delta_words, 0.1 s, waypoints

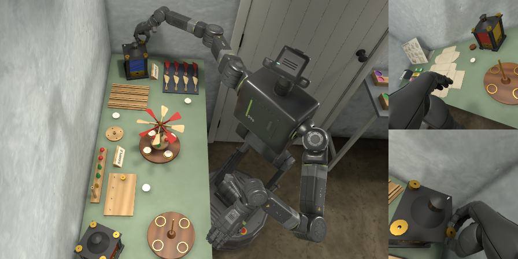R -159 1341 1534, 0 100 0, -99 0 15, 16, tips 15 31 124, 24 62 125, 6 62 124, -10 40 61, -21 40 55. L 222 1234 434, 0 100 0, 74 0 67, 96, tips 15 12 123, 21 -106 124, 4 -106 125, -13 -107 122, -28 -104 102. Base. Camera 1521, 8 81 57, 99 -10 0

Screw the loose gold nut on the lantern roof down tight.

R left 1 cw 11 close 14t502519493i498490497m500493497r500500498l501500500 L right 0 tipaway 0 B500500500
